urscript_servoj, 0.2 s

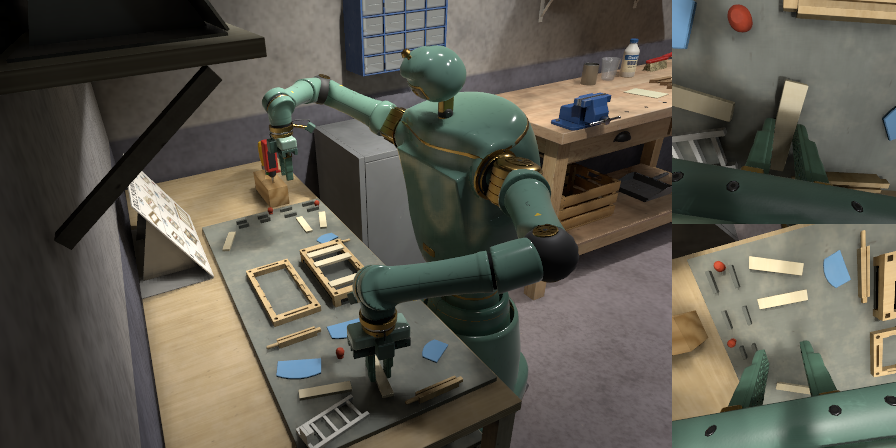R joints 139 63 -111 114 -110 115 -170, 459 -311 198, 0 0 -100, 0 100 0, 36. L joints 112 62 -110 97 -115 92 -94, 527 372 37, 0 -1 -100, -99 17 0, 21. Torso joints 214. Base. Camera 852 991 763, -33 -81 -48, -91 41 -7
servoj([2.4236, 1.1021, -1.9299, 1.9865, -1.9178, 2.0116, -2.9586]) # right
rq_move(172) # right
servoj([1.9622, 1.0865, -1.9139, 1.6897, -2.0012, 1.6082, -1.6375]) # left
rq_move(207) # left
set_torso([0.214])
set_base([0.000, 0.000, 0.0000])

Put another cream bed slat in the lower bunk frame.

servoj([2.4199, 1.1013, -1.9309, 1.9851, -1.9179, 2.0081, -2.9577]) # right
servoj([2.0287, 1.0510, -1.9394, 1.7585, -1.9915, 1.6440, -1.6752]) # left
rq_move(255) # left
set_torso([0.215])
